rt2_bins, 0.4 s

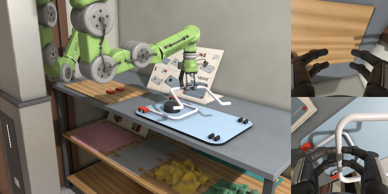R 563 -241 114, 0 0 -100, -51 -86 0, 8, tips 18 -13 129, 18 11 130, -18 11 130, -18 -12 130. L 469 447 109, 29 18 -94, -4 98 18, 52, tips 19 34 133, 18 -34 133, -18 -34 133, -18 34 133. Base. Camera -472 -1026 518, 66 68 -32, 72 -70 0

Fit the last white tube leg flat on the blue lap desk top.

0 115 102 127 128 128 175 255 128 128 128 128 128 128 128 129 129 128 128 128 128 128 128 128 128 128 149 128 128 128 128 128 128 128 128 128 128 128 128 128 128 128
